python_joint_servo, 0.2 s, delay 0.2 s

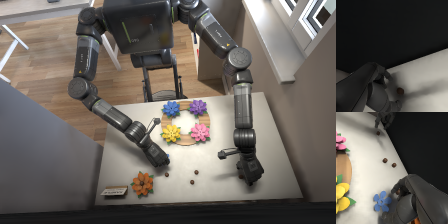R joints 71 12 -90 64 -117 42 -163, 579 35 46, 0 -1 -100, 74 67 -1, 32, tips 15 15 124, 15 79 126, 6 43 75, -10 40 66, -21 39 60. L joints 73 34 -87 41 62 -42 40, 679 394 52, -1 0 -100, -94 -33 1, 33, tips 15 -14 124, 15 -79 126, 7 -44 74, -10 -40 66, -21 -39 59. Torso joints 311. Base. Camera 786 154 868, -49 -8 -87, 4 99 -12
right.servo_j([1.235, 0.214, -1.573, 1.123, -2.049, 0.725, -2.840])
right.gripper.move(0.032)
right.move_thumb(0.015, 0.015, 0.124)
right.move_index(0.015, 0.079, 0.126)
right.move_middle(0.006, 0.043, 0.075)
right.move_ring(-0.010, 0.040, 0.066)
right.move_little(-0.021, 0.039, 0.060)
left.servo_j([1.266, 0.592, -1.511, 0.714, 1.079, -0.739, 0.690])
left.gripper.move(0.033)
left.move_thumb(0.015, -0.014, 0.124)
left.move_index(0.015, -0.079, 0.126)
left.move_middle(0.007, -0.044, 0.074)
left.move_ring(-0.010, -0.040, 0.066)
left.move_little(-0.021, -0.039, 0.059)
torso.move(0.311)
base.move(0.000, 0.000, 0.000)

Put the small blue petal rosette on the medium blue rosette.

right.servo_j([1.232, 0.199, -1.574, 1.100, -2.048, 0.718, -2.847])
right.move_middle(0.006, 0.043, 0.074)
left.servo_j([1.253, 0.556, -1.506, 0.645, 1.077, -0.718, 0.685])
left.move_ring(-0.010, -0.040, 0.065)
